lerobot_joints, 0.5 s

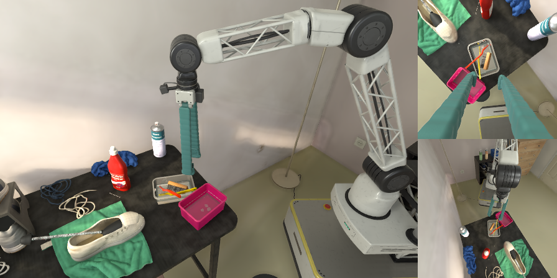R joints -4 29 74 1 79 17, 937 70 182, -4 1 -100, -23 -97 0, 74. Torso joints 156. Camera 917 806 838, -5 -80 -60, -100 3 3
{"j1.pos": -4.2, "j2.pos": 29.0, "j3.pos": 73.8, "j4.pos": 0.8, "j5.pos": 79.4, "j6.pos": 17.5, "grip.pos": 39, "t1.pos": 156.1}

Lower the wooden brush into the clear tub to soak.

{"j1.pos": -4.5, "j2.pos": 26.4, "j3.pos": 76.7, "j4.pos": 0.0, "j5.pos": 76.9, "j6.pos": 17.9, "grip.pos": 58, "t1.pos": 156.0}
